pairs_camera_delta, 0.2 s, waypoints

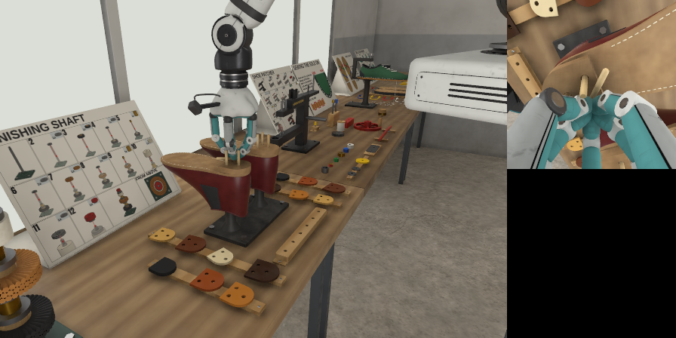R -40 -36 812, 1 93 37, 25 -36 90, 3, tips 0 -10 145, 9 -2 145, 4 7 144, -6 8 145, -7 -2 143. Camera 464, -1 -93 -37

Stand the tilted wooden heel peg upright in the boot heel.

position x=+0 y=-6 z=-3 grip=+2 thumb thumb_x=+0 thumb_y=+15 thumb_z=-10 index index_x=-23 index_y=+6 index_z=-17 middle middle_x=-12 middle_y=-18 middle_z=-16 ring ring_x=+14 ring_y=-19 ring_z=-17 little little_x=+20 little_y=+6 little_z=-15
